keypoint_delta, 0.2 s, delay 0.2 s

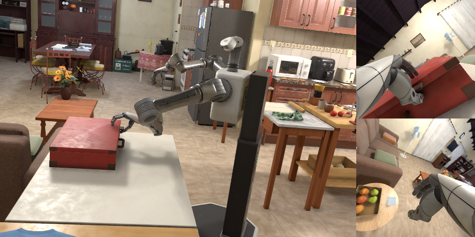R -96 489 2430, -6 100 3, -90 -7 43, 43, tips 14 21 134, 25 80 136, 7 80 136, -11 81 131. L -283 661 1893, -67 74 -8, 74 67 8, 54, tips 13 -16 134, 25 -86 135, 7 -85 135, -12 -86 132. Base. Camera 762, 3 29 96, 99 -11 0

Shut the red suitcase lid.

R500500500504500498496500502t500500500i500501500m500500500r500501500 L500509500504503501497497500t500501500i500500500m500500500r500500500
